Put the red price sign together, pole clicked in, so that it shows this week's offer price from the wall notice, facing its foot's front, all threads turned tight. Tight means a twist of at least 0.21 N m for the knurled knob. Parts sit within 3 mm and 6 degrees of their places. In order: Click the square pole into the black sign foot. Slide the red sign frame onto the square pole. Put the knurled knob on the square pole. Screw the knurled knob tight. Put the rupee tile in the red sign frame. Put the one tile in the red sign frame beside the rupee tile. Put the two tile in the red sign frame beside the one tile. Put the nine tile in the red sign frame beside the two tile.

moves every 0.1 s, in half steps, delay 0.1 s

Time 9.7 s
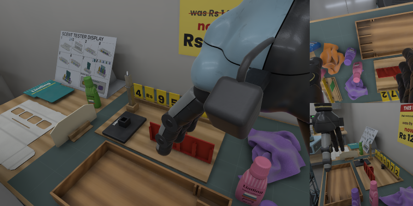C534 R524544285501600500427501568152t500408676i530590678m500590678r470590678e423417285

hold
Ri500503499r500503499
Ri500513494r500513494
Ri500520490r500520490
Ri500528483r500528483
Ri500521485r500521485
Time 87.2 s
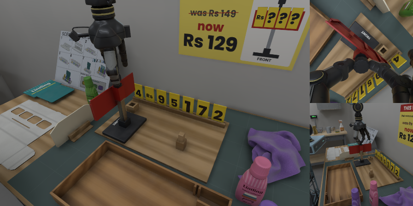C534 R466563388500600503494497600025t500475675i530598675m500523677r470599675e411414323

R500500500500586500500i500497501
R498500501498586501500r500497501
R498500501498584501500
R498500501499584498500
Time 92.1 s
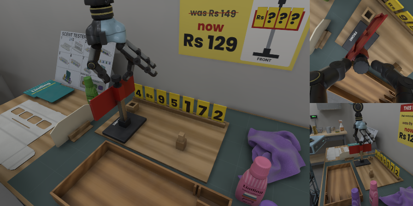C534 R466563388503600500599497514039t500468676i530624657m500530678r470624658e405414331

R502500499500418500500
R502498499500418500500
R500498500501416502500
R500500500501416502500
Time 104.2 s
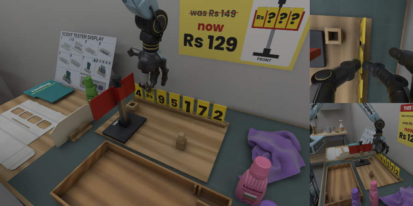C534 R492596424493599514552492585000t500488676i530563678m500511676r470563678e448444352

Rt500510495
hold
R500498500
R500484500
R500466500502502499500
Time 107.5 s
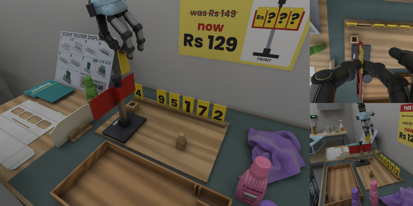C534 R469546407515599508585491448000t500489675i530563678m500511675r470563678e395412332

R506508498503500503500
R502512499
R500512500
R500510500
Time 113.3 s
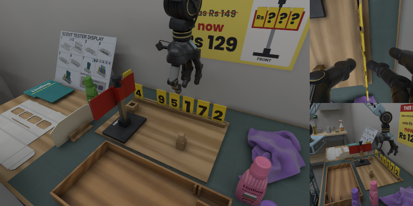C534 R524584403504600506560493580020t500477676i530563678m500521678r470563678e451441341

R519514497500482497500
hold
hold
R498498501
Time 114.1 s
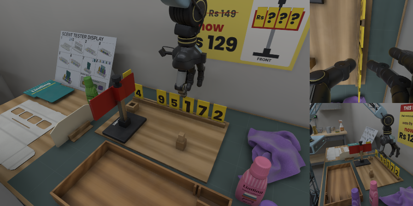C534 R527588403505600507551492586020t500477676i530563678m500521678r470563678e456445340

R501534502500502500500
R500528500
R500522500
R499514498
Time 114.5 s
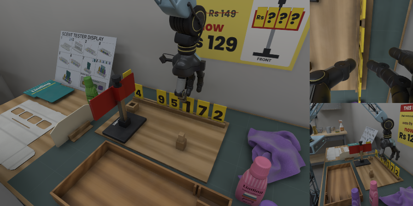C534 R527595403505600507552492585020t500477676i530563678m500521678r470562678e459449342

hold
hold
R500500500t500502500m500498500
Rt500510500m500489496
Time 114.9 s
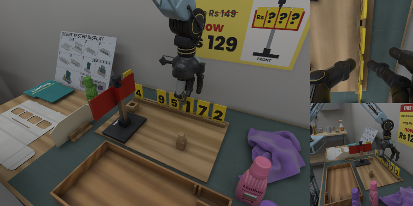C534 R527596403505600507552492585020t500477676i530563678m500521678r470562678e459449343

Rt500510500
Rt500510499m500490496
Rm500492497
Rt500505499m500492498
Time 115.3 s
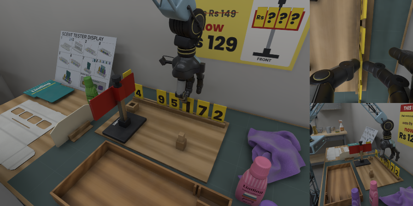C534 R527596403505600507552492585001t500486676i530563678m500511675r470563678e459449343

Rt500507498
Rt500510497m500492497
Rt500512496m500490496
Rt500513495m500489495
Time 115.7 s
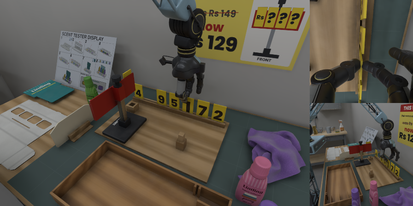C534 R527596403505600507552492585000t500488676i530563678m500510675r470562678e459449343

Rt500513495m500489495
hold
hold
R500482500
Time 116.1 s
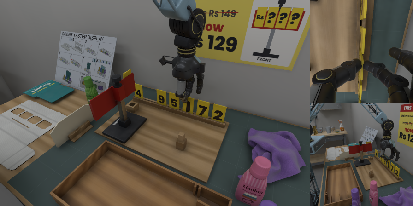C534 R527596403505600507552492585000t500490676i530563678m500512676r470563678e459449343

R500462500
R500438500
R500422500500504500500
R497408500500524500500
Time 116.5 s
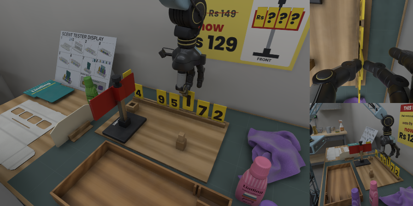C534 R527587403505600507552491585000t500490676i530563678m500512676r470562678e456446341

R494398500500546500500
R484394500498560501500
R476394500498566501500e432452501
R465398499498568501500
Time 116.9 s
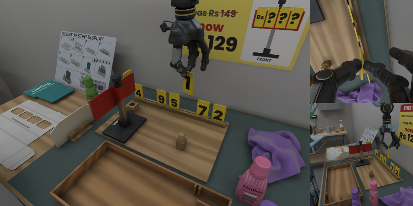C534 R525565403507600505578491562000t500490676i530563678m500512676r470562678e445436340

R455402497498570501500
R443408499498570501500
R435414498498568501500
R428422496498568501500
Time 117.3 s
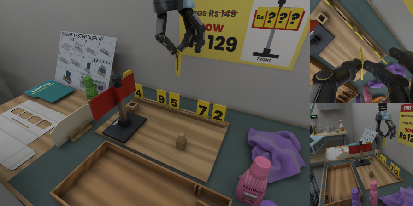C534 R515545402509600502598491516000t500490676i530563678m500512676r470562678e428426340

R420430495498568501500
R412440496498568501500
R407448493498566501500
R401458493498550501500
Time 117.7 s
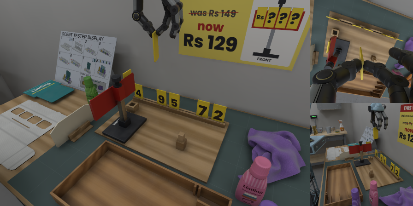C534 R498530401508600498594492466000t500490676i530563678m500512676r470563678e411417336

R397472494498530501500
R396492492498514501500
R398516492
R418548494
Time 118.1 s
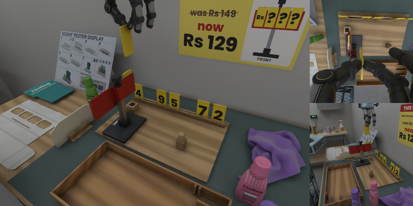C534 R476526400508600497584492447000t500490676i530563678m500512676r470563678e397412328

R444572496
R473574499
R492560499
R499542498
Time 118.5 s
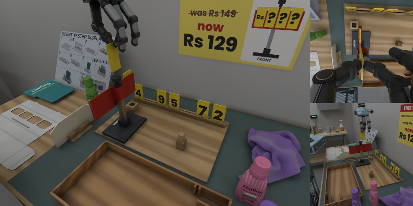C534 R466540399507600496585492447000t500490676i530563678m500512676r470562678e394411327

R500530500
R500520500
R500516500
hold
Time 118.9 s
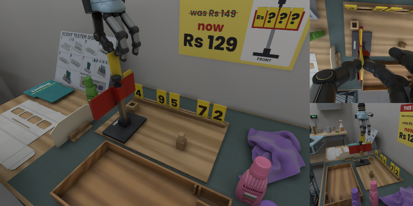C534 R466546399507600496585492448000t500490676i530563678m500512676r470562678e397412331

R499502498
hold
hold
hold
R501500502
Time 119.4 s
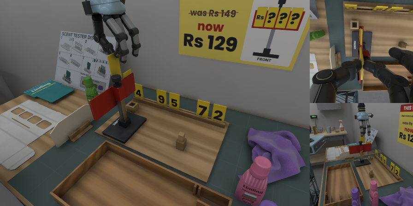C534 R466547399507600496585492448000t500490676i530563678m500512676r470562678e397412331

R501502502500500503500
R501508502
R500510500
R499512498
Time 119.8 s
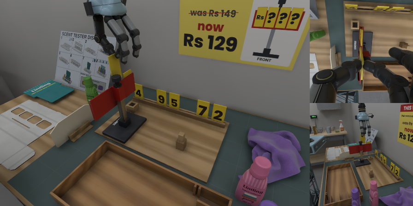C534 R466548399506600496585493448000t500490676i530563678m500512676r470562678e398413332

R500512497
R503512497
R504510499
R502510499
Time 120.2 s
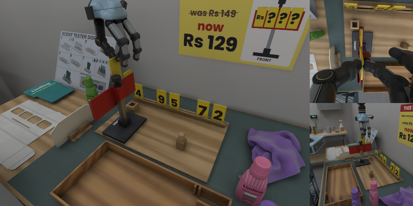C534 R466550399506600496585493448000t500490676i530563678m500512676r470562678e399413333

R502512499
R500512500
R500510500
R500510500
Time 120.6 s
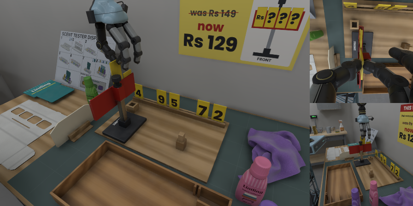C534 R466553399505600496585493448000t500490676i530563678m500512676r470562678e400414334

R500510500
hold
hold
hold
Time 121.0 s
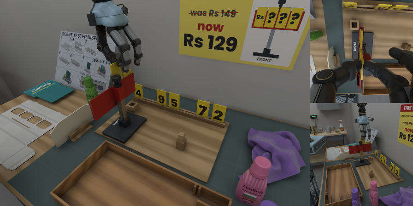C534 R466554399506600496585493448000t500490676i530563678m500512676r470562678e401414335

R499520498498498501500
R499542498
R500550500498500501500
R500544500
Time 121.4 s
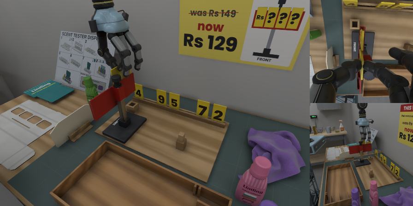C534 R466560399505600495585493448000t500490676i530563678m500512676r470562678e402415337

R500534500
R500526500
R500516500
R500510500
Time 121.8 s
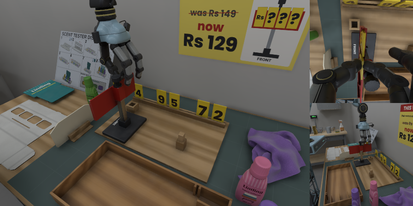C534 R466567399505600495585493448000t500490676i530563678m500512676r470562678e406417342

R500504500
hold
hold
Rt500491500m500505499
Rt500493498
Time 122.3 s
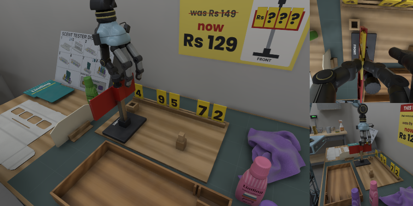C534 R466568399505600495585493448000t500490676i530563678m500512676r470562678e406418342

Rm500505499
Rt500491499m500507500
Rt500493501m500506502
Rt500495502m500502502
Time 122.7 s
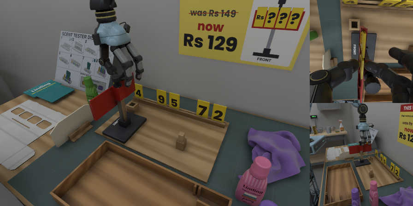C534 R466568399505600495585493448012t500483674i530563678m500518674r470562678e406418342

hold
Rm500499502
Rm500500502
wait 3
R500484500
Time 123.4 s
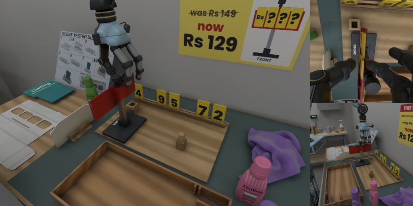C534 R466568399505600495585493448020t500478676i530563678m500521678r470562678e406418342

R502464499
R506444498
R516438497
R550458494
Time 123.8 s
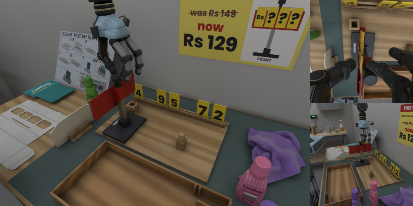C534 R467561399505600495585493448020t500478676i530563678m500521678r470562678e403416339

R582488488
R602512486
R603524485500496500500e565526520
R598528485502474499500
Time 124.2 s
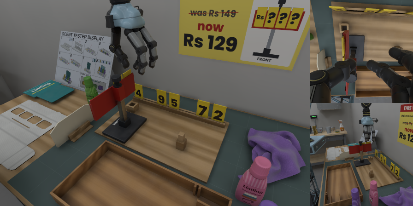C534 R481556397504600495585494448020t500478676i530563678m500520678r470562678e409418339

R596532483502452499500
R598534485502440499500
R596536486500438497500
R595538484502438499500
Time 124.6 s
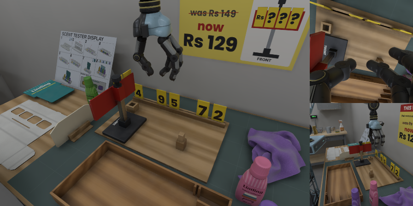C534 R502563393506600497597494475020t500478676i530563678m500520678r470562678e424424341

R595538484503438497500
R595538484503438497500
R593540486503438497500
R593540486503438497500
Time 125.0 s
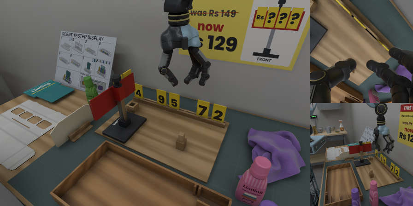C534 R523571390507600500598493521020t500478676i530563678m500520678r470562678e441433339

R595542484502438499500
R595542484502438499500
R592542487503440497500
R577534489503450497500
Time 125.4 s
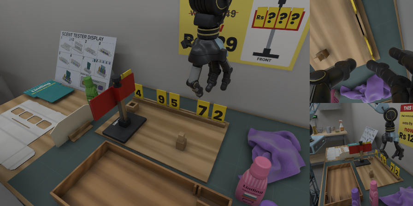C534 R543580387506600504578493562020t500478676i530563678m500520678r470562678e459445333

R560526490502460499500e552550468
R543520495502470499500e539538475
R530516495502480499500
R516508497502490499500
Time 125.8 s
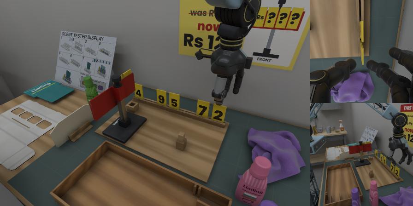C534 R556586385505600506555492583020t500478676i530563678m500520678r470562678e471456327

hold
hold
hold
R500512503
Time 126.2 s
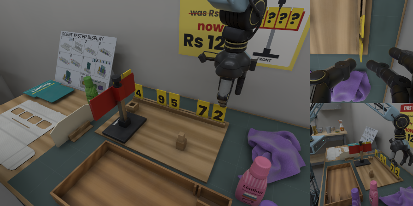C534 R559587384505600507551492586020t500478676i530563678m500520678r470562678e472458326

R498526504
R498534501
R499532498
R499524498
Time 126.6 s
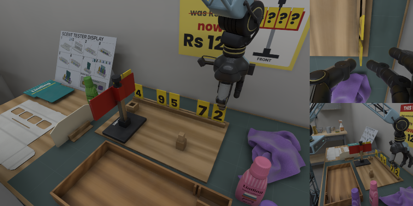C534 R558592385505600507551492586020t500478676i530563678m500520678r470562678e474460327

R500520500
R500512500
hold
hold
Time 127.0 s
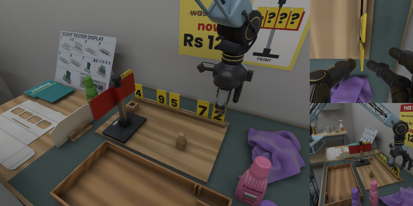C534 R558596385505600507551492586020t500478676i530563678m500520678r470562678e475462328

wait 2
Rt500511499m500489496
hold
Rt500510499m500490496
Rm500492498
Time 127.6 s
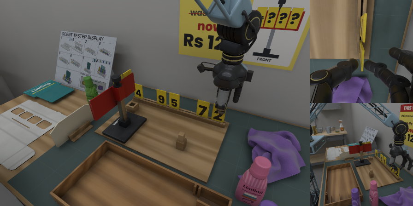C534 R558596385505600507551491586005t500484675i530563678m500513675r470562678e475462328

Rt500505500m500492498
Rt500507499
Rt500509498m500490496
Rt500511496m500489495
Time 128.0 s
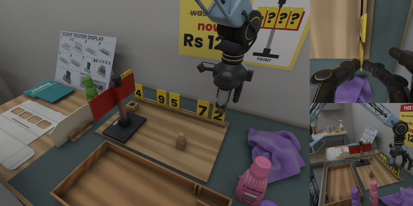C534 R558596384505600507551491586000t500488676i530563678m500511676r470562678e475462328

Rt500511495m500489495
Rt500511494
hold
hold
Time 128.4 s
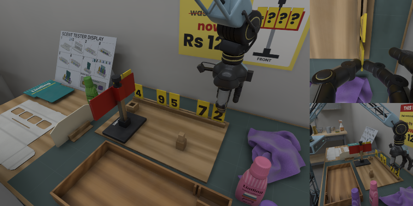C534 R558596384505600507551492586000t500489675i530563678m500511676r470562678e475462328

R498482501
R498460501
R500436500
R500422500
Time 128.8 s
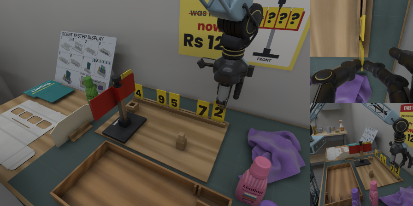C534 R558591385505600507551491586000t500489675i530563678m500511676r470562678e474460327

R500406500500504500500
R494396500500510500500
R476396500500520500500
R455406499500532503500
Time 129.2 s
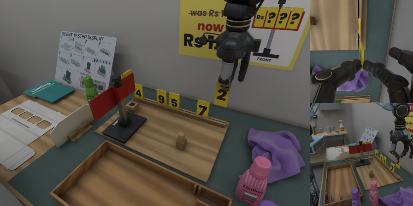C534 R557570384506600507555491583000t500489675i530563678m500511676r470562678e467451325

R436414500500538503500
R426422500498538501500
R419430498498538501500
R412434499498538501500
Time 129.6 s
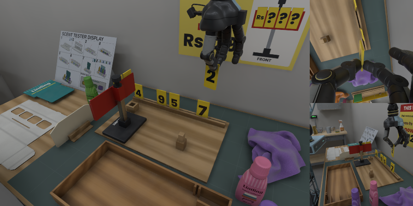C534 R544553384507600506576491565000t500489675i530563678m500511676r470562678e452436326

R411440498498536501500
R409442499498536501500
R406446499500538503500
R405450500500538503500
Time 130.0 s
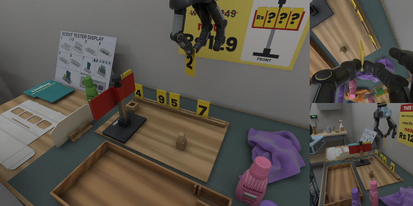C534 R524540384509600504590490541000t500489675i530563678m500511676r470562678e433424325

R404452499498538501500
R401456498498538501500
R399460500500538503500
R398464498500538503500
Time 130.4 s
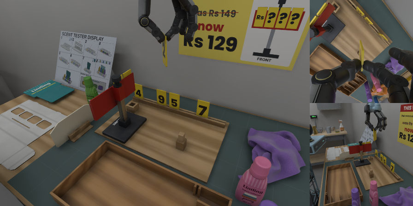C534 R504530384509600502599490514000t500489675i530563678m500511676r470562678e414415322

R398468498498538501500
R395472498498538501500
R394480499500536503500
R394492499500536503500
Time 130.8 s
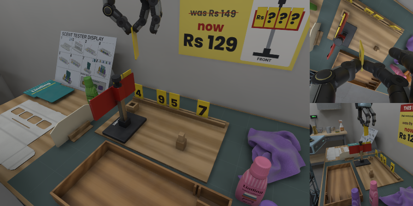C534 R482523383509600499599491486000t500489675i530563678m500511676r470562678e396409317

R397508499498538501500
R402528500498538501500
R425558499500538503500
R451580498500534503500
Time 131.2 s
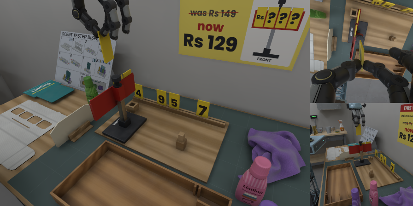C534 R460527383509600497591491459000t500489675i530563678m500511676r470562678e384407311

R476578500500522503500
R492560499
R499542498
R500530500
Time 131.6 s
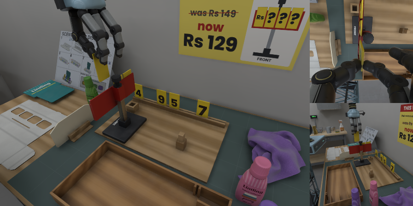C534 R455542383507600496585492447000t500489675i530563678m500511676r470562678e387408314

R500522500
R500516500
hold
hold
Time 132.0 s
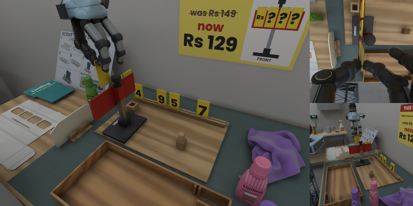C534 R456546383507600496585492448000t500489675i530563678m500511676r470562678e390408316

hold
R500500500
R502502499
R502504499500498500500
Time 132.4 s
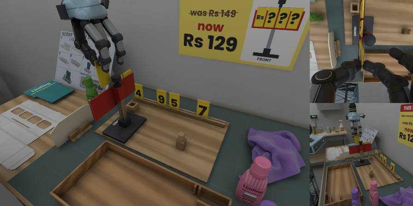C534 R456547383507600496585492448000t500489675i530563678m500511676r470562678e390408316

R502508499
R503510500
R502512499
R500512500
